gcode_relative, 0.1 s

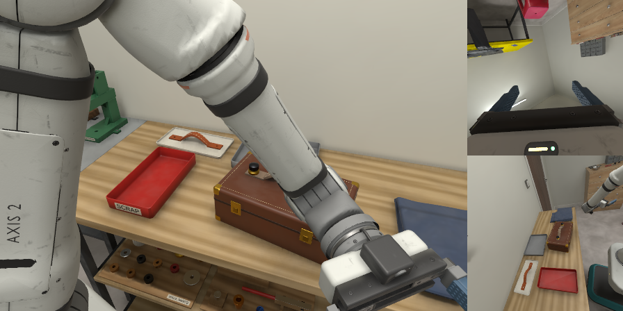R 234 -386 1072, -61 -79 -7, 78 -61 13, 110. Camera 58 -292 1355, 68 48 -56, 57 -82 -1

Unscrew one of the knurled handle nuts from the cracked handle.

G91 G1 X2.7 Y3.1 Z0.1 A0.1 B-0.3 C0.0 S70.0
